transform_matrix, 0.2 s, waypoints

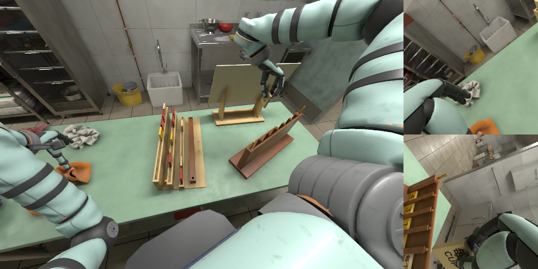R 355 -459 334, -37 16 -92, -57 -82 9, 3, tips 13 30 105, 21 45 106, 5 48 105. L 484 199 238, 0 0 -100, -100 0 0, 81, tips 13 10 103, 18 -89 104, 3 -90 105. Base. Head -29 46. Camera 109 -40 604, 55 -33 -77, -48 -88 4
right matrix: 0.733 -0.572 -0.368 0.355 -0.556 -0.816 0.158 -0.459 -0.391 0.089 -0.916 0.334; gripper: 0.003; thumb: 0.013 0.030 0.105; index: 0.021 0.045 0.106; middle: 0.005 0.048 0.105
left matrix: 0.000 -1.000 -0.003 0.484 -1.000 0.000 0.002 0.199 -0.002 0.003 -1.000 0.238; gripper: 0.081; thumb: 0.013 0.010 0.103; index: 0.018 -0.089 0.104; middle: 0.003 -0.090 0.105
base: 0.000 0.000 0.000
head: -0.499 0.800

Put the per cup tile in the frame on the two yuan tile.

right matrix: 0.505 -0.811 -0.295 0.326 -0.769 -0.578 0.273 -0.483 -0.392 0.089 -0.916 0.325; gripper: 0.000; thumb: 0.014 0.043 0.100; index: 0.019 0.038 0.103; middle: 0.005 0.043 0.103
left matrix: 0.000 -1.000 -0.002 0.484 -1.000 0.000 0.001 0.199 -0.001 0.002 -1.000 0.238
